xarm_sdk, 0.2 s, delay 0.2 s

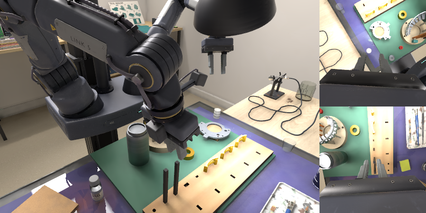R 554 -107 171, -1 28 -96, 100 3 0, 22. L 360 301 199, 35 -24 -91, -57 -82 0, 35. Base. Camera 795 -361 488, -66 56 -51, 65 76 0
right.set_servo_cartesian([554.2, -107.1, 170.7, -179.8, -16.2, 91.7])
right.set_gripper_position(167)
left.set_servo_cartesian([360.0, 301.4, 198.7, 179.9, -25.1, -34.8])
left.set_gripper_position(270)
base.move(0.0, 0.0, 0.0)

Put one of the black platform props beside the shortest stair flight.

right.set_servo_cartesian([558.9, -109.6, 159.9, -180.0, -15.0, 90.5])
left.set_servo_cartesian([359.8, 301.3, 198.7, 179.8, -25.1, -34.8])
base.move(0.1, -0.1, 0.0)
